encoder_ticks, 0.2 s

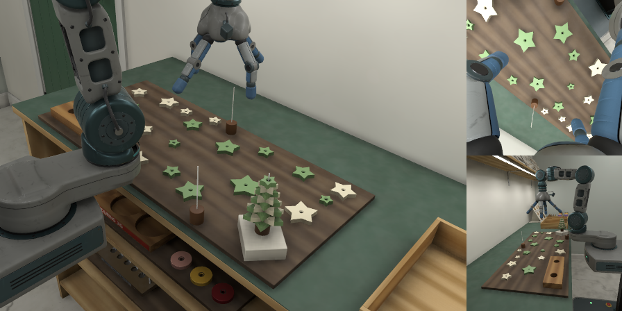R joints 12 7 -15 107 -12 89 -97, 464 -102 247, 0 0 -100, 0 100 0, 146, tips 0 -82 158, 124 0 138, 0 83 158, -124 0 138. Torso joints 564. Base. Camera -202 -710 639, 64 54 -54, 67 -74 6
2189,2124,1872,3261,1916,3059,939,146,0,-82,158,124,0,138,0,83,158,-124,0,138,564,0,0,2048

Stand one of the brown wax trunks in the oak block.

2219,2093,1819,3327,2022,3046,834,127,0,-71,157,123,0,139,0,72,157,-123,0,139,564,0,0,2048
